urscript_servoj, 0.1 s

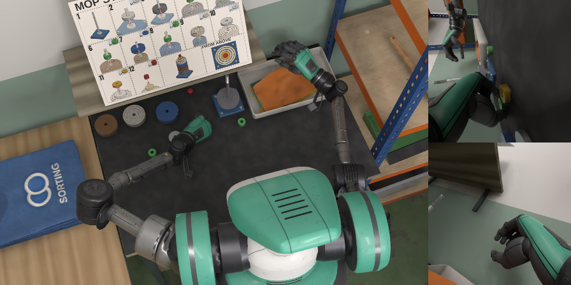R joints 46 5 5 46 115 -58 -104, 710 -119 134, 62 71 -34, 27 21 94, 20, tips 15 29 124, 21 64 125, 4 65 125, -12 64 122, -28 67 109. L joints 87 58 -115 106 -10 -20 32, 564 173 13, 74 18 -64, -24 97 -1, 11, tips 15 -29 124, 16 -64 125, 6 -45 63, -10 -42 56, -22 -41 51. Torso joints 247. Base. Camera -278 143 1709, 41 -1 -91, -12 -99 -4
servoj([0.8044, 0.0887, 0.0849, 0.7966, 2.0045, -1.0043, -1.8139]) # right
rq_move(201) # right
set_thumb([0.015, 0.029, 0.124]) # right
set_index([0.021, 0.064, 0.125]) # right
set_middle([0.004, 0.065, 0.125]) # right
set_ring([-0.012, 0.064, 0.122]) # right
set_little([-0.028, 0.067, 0.109]) # right
servoj([1.5158, 1.0047, -2.0113, 1.8556, -0.1664, -0.3517, 0.5623]) # left
rq_move(227) # left
set_thumb([0.015, -0.029, 0.124]) # left
set_index([0.016, -0.064, 0.125]) # left
set_middle([0.006, -0.045, 0.063]) # left
set_ring([-0.010, -0.042, 0.056]) # left
set_little([-0.022, -0.041, 0.051]) # left
set_torso([0.247])
set_base([0.000, 0.000, 0.0000])

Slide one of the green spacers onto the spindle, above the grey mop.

set_thumb([0.015, 0.029, 0.125]) # right
set_ring([-0.012, 0.065, 0.122]) # right
servoj([1.5154, 1.0036, -2.0113, 1.8538, -0.1661, -0.3511, 0.5624]) # left
rq_move(255) # left
set_thumb([0.016, -0.041, 0.121]) # left
set_index([0.017, -0.052, 0.121]) # left
set_little([-0.021, -0.041, 0.051]) # left
set_base([0.000, 0.000, -0.0003])
